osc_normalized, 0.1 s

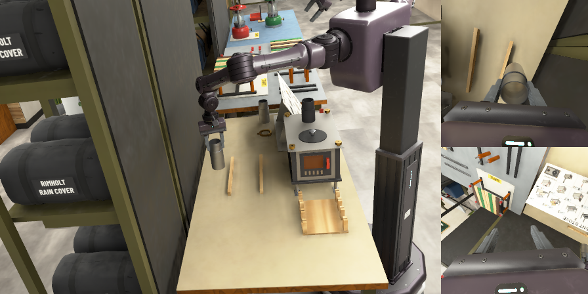R 571 -324 567, 63 23 -74, -75 43 -50, 70. L 467 467 204, 0 0 -100, 53 85 0, 52. Base. Camera -808 1394 1061, 70 -52 -48, -65 -75 -14

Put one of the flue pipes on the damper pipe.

[0.000, 0.000, 0.000, 0.000, 0.000, 0.000, -0.27, -0.020, -0.149, 0.090, 0.012, 0.008, -0.121, 0.24, 0.000, 0.000, 0.000]
